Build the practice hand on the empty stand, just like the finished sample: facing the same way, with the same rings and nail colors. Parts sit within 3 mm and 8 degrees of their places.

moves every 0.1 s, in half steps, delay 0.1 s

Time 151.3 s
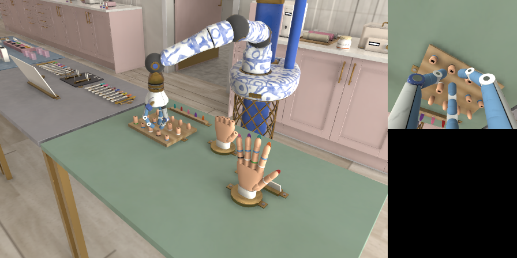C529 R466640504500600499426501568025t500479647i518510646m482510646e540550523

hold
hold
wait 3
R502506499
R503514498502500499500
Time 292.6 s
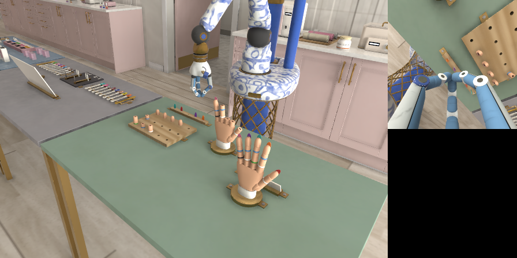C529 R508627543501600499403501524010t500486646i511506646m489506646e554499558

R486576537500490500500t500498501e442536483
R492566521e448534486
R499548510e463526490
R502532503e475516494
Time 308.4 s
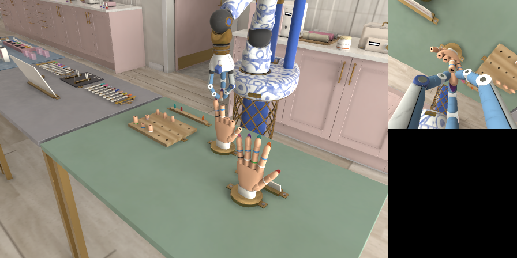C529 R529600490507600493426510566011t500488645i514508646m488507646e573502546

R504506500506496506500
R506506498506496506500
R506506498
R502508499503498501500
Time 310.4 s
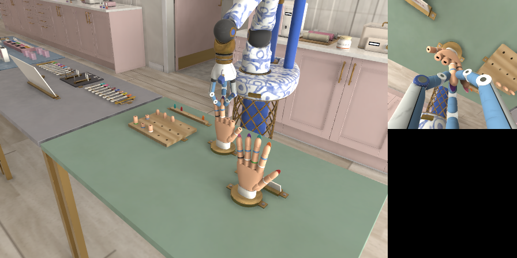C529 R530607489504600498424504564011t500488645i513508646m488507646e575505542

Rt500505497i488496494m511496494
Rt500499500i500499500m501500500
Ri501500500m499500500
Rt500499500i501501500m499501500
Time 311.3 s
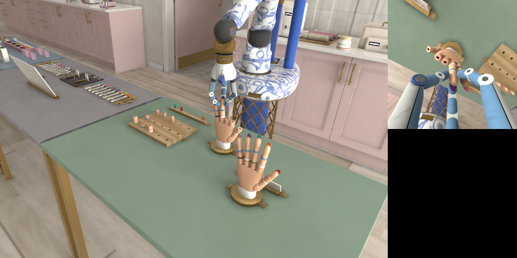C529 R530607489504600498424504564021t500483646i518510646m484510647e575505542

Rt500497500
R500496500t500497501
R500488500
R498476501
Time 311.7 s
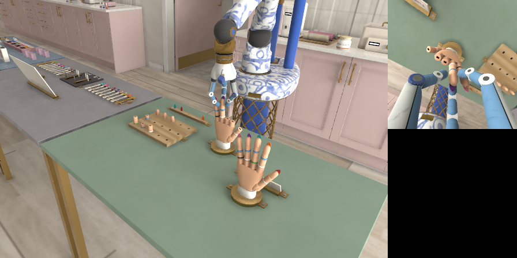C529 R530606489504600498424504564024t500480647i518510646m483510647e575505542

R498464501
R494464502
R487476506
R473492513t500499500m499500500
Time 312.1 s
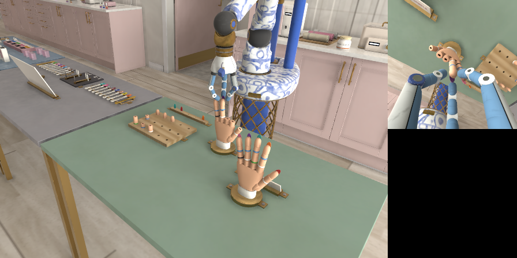C529 R529600490504600498424504564025t500480647i518510646m483510647e575503545

R455504519500502500500e486506492
R441516526
R426524533501500502500
R416528539
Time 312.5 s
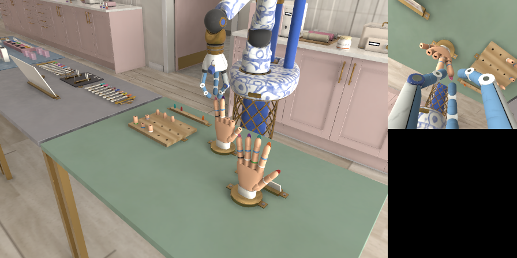C529 R518602494504600498424504565026t500479647i518510646m482510647e569505543

R411532540501502502500
R413534539
R413536539
R414536540499502503500
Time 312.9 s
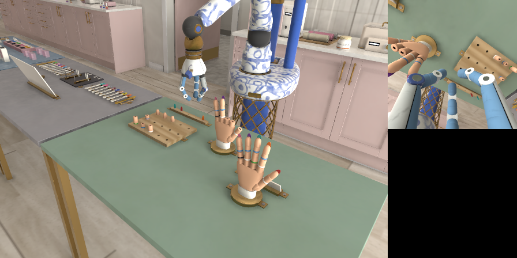C529 R499609503503600499425503566026t500479647i518510646m482510647e556511540

R414534540
R413534539
R413536539499500503500
R413536539
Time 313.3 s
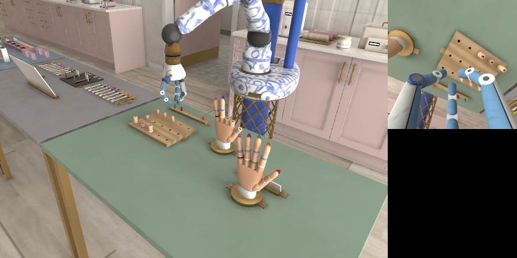C529 R480617511503600499425503566026t500479647i518510646m482510647e543519540

R416536539
R416536539501502502500
R415538538
R417538536
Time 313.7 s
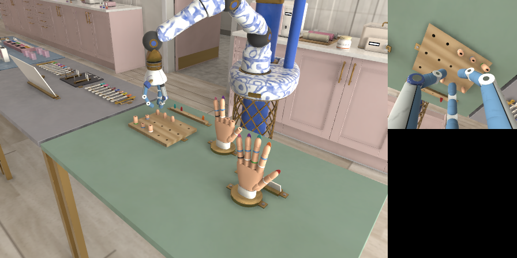C529 R461625520502600500426502567026t500479647i518510646m482510647e528531542

R419540537499500503500
R428538532
R442534525499502503500
R461526517
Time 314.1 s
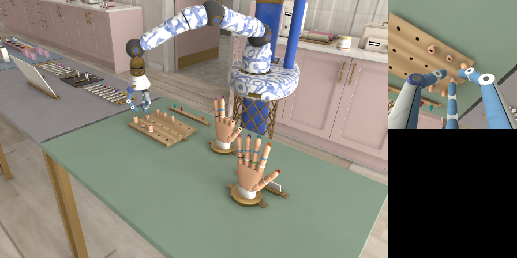C529 R444633527501600500426501567026t500479647i518510646m482510647e515545547

R478520509499500503500
R490512504
hold
hold
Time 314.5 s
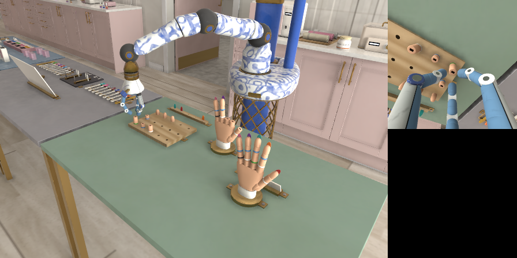C529 R439637529500600500426500568026t500479647i518510646m482510647e513548549

hold
hold
R500500500
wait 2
R499504498
R499512498
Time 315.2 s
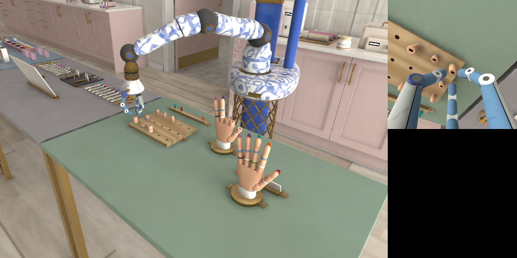C529 R439637529500600500426500568026t500479647i518510646m482510647e513548549

R499522498
R499528498
R499526498
R498516501
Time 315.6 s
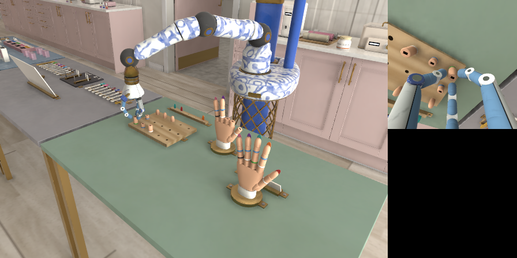C529 R439643528500600500426500568026t500479647i518510646m482510647e512552549

R500508500
R500502500
hold
Rt500503500i498499500m503499500
Rt500506500i496498500m504498500
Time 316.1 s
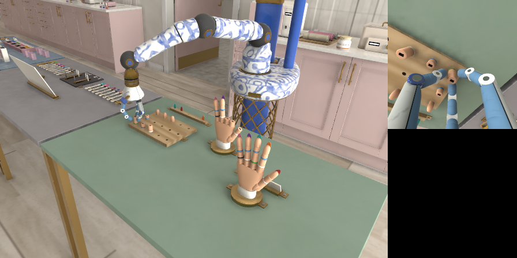C529 R439644528500600500426500568025t500479647i518510646m482510647e512553549

Rm504498500
Rt500506500i496498500m505497500
Rt500506500i496498500m505497500
Rt500500499i496498500m500500499
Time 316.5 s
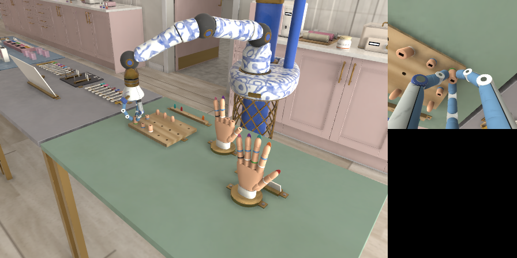C529 R439643528500600500426500568016t500485648i514508647m486508648e512553549

Rt500506496i493496496m508495495
Rt500512493i486492491m516490490
Rt500513494m516491491
hold
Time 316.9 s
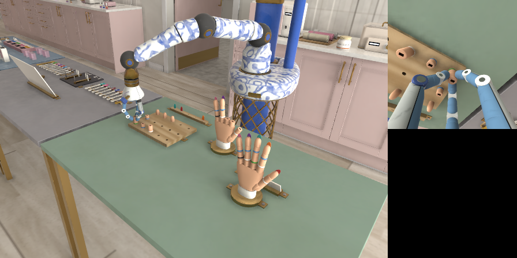C529 R439644528500600500426500568013t500486646i512507646m486508646e512553549

hold
R500490500t500511495
R500478500
R502460499
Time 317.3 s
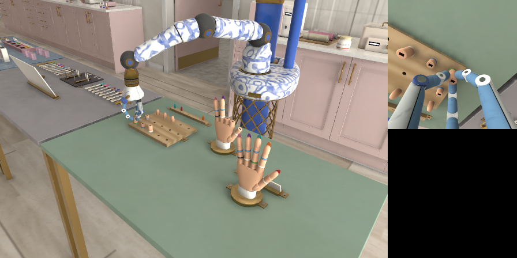C529 R439642528500600500426500568013t500486646i513507646m487508646e512551549

R503442498
R511424495e523454492
R518410491
R529406486t500512494i486493492m516490491
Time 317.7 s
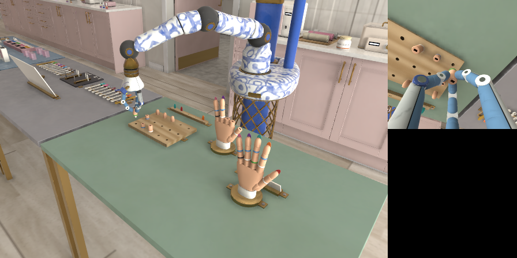C529 R441626527499600499426500568013t500486646i512507646m487508646e517541547

R539408483t500513493i485492491m518489489
R550414475t500515492i483491489m519487487
R559420470i482490489m520487487
R567426467
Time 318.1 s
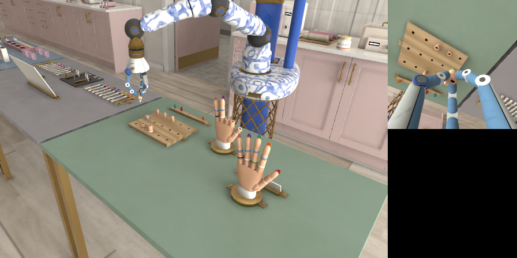C529 R452607522499600499426500568012t500487646i512507645m486507646e527526546

R571432467503500501500m521488487
R576440463
R580444461
R581448460
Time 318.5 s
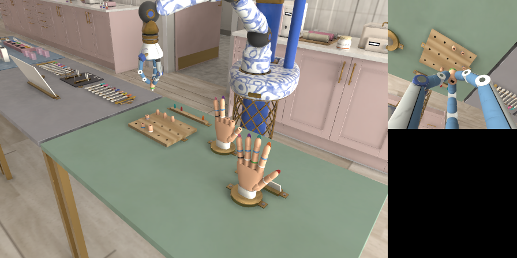C529 R466595516498600500426499568012t500487646i512507645m486507646e542514545

R584450461
R584452461
R583452459
R583450459
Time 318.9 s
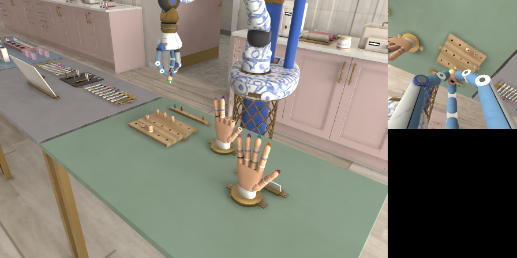C529 R487583506499600500426499568012t500487646i512507645m486507646e556506547

R583450459
R582452462
R584454461502500499500
R586458460t499513494i486492492m519490490
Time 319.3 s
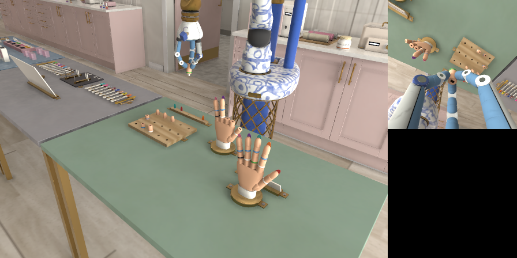C529 R503573499499600500426499568012t500487646i512507645m486507646e567500550

R586468457t499515492i484490490m520489487e544492505
R584488461500500500500t499513494i486491492m519490489
R578508462t499511494i488493493m517491490
R566534470t499511495i489493494m516492492
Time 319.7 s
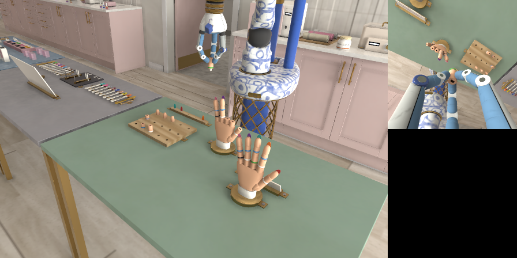C529 R524569489498600501426498568012t500486646i512507646m487508646e575499551

R555558475t499511495
R540578481m515492491
R529592489500500500500t499512494i486492492m517490490
R518596495t499514493i484491491m519489488
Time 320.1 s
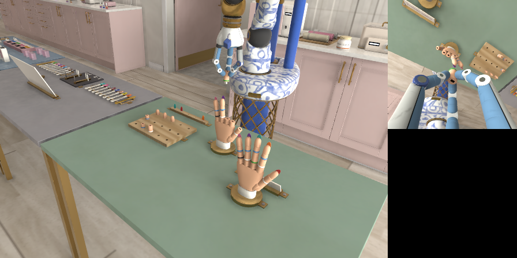C529 R533582485498600501426498568013t500486646i512507646m487508647e579501547

R511592498t499516492i482490489m521488487
R503580501t499516492
R500566500t499515492
R498544501t499515492m521488486
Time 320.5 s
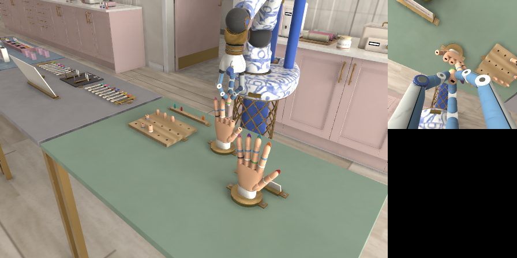C529 R535602484499600501426498567012t500487646i512507646m487508647e579506541

R500526500
R501512502t499513493i485492491m518490488
Rt499510495i488493493m515491491
Rt499510495
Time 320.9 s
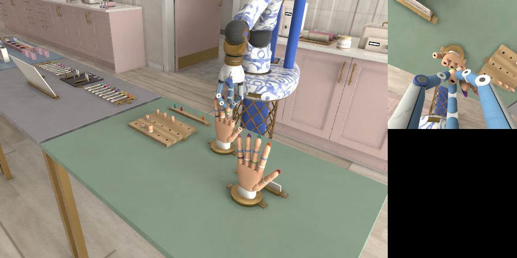C529 R535607484498600501426498567012t500487646i512507646m487508646e579507540

hold
Rt499511494
hold
hold
R500502500502496499500
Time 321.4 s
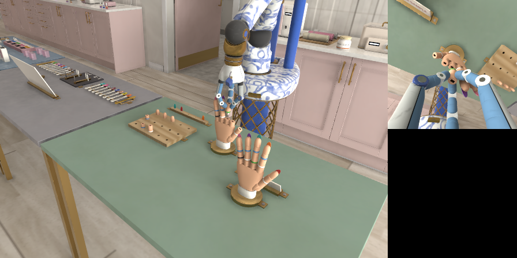C529 R535607484498600501426498567013t500486646i512507646m487508646e579507540

R500506500502488499500
R500510500502482499500
R501510502502480499500
R501510502501482497500
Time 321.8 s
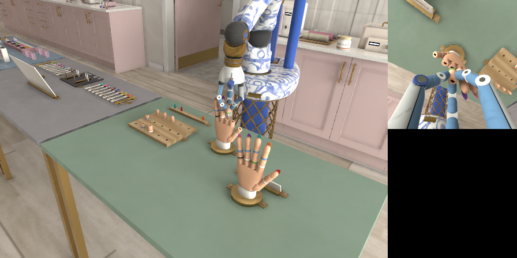C529 R535609484499600502420498560013t500486646i512507646m487508646e578508539

R501510502501490497500
R500508500
R500506500
R500504500
